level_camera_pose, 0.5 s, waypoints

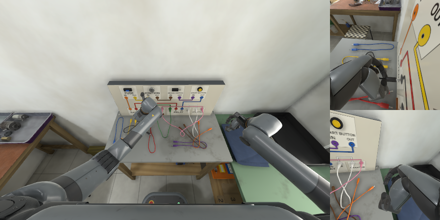R 352 532 346, -35 93 12, 56 10 82, 11, tips 18 27 107, 26 65 109, 6 44 75, -13 40 67. L -167 638 510, 10 82 56, 83 -38 41, 0, tips 16 -37 107, 24 -53 108, 6 -45 63, -14 -42 56. Base. Head 0 49. Camera 700, 0 75 66, 100 0 0
R588633336465593512556510582011t500500500i500500500m500500500r500500500 L458659377510582556583462541000t500500500i500500500m500500500r500500500 B500500500 E500500

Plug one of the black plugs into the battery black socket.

R588633337465593512556511582011m500501501 L458656379510582556583462541001t502493496i500507496 E501500
